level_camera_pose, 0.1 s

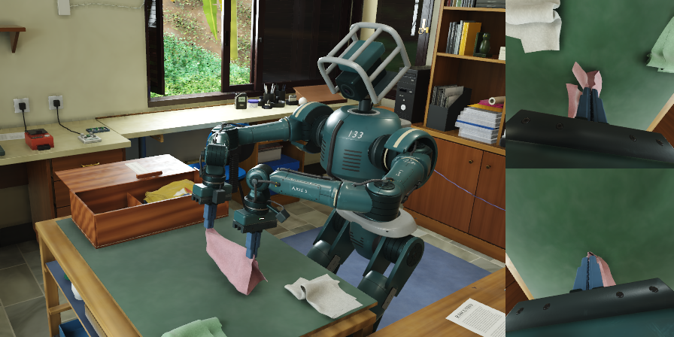R -109 636 1356, -9 99 -7, 77 12 63, 2. L 18 639 1187, -7 100 -5, -80 -9 -59, 2. Base. Camera 764, 1 32 95, 100 -3 0
R473659589491599493577512563002 L505660547493600495420491441002 B500500500

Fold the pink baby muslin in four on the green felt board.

R473652591487599490578516560001 L505653549489599492420486442001
